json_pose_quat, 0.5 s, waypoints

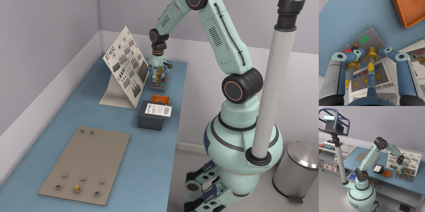R 352 -329 69, 1 -6 -100, 91 41 -1, 37, tips 0 -27 146, 23 13 147, -23 13 146. Base. Camera 209 908 807, 7 -80 -60, -99 -13 6
{"arm": {"position": [0.352, -0.329, 0.069], "rotation": [0.021, 0.543, 0.839, -0.022], "gripper": 0.037, "thumb": [0.000, -0.027, 0.146], "index": [0.023, 0.013, 0.147], "middle": [-0.023, 0.013, 0.146]}, "base": [0.000, 0.000, 0.000]}

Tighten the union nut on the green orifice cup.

{"arm": {"rotation": [0.004, -0.016, 1.000, -0.026], "gripper": 0.035, "thumb": [0.000, -0.024, 0.146], "index": [0.021, 0.012, 0.147], "middle": [-0.021, 0.012, 0.146]}}
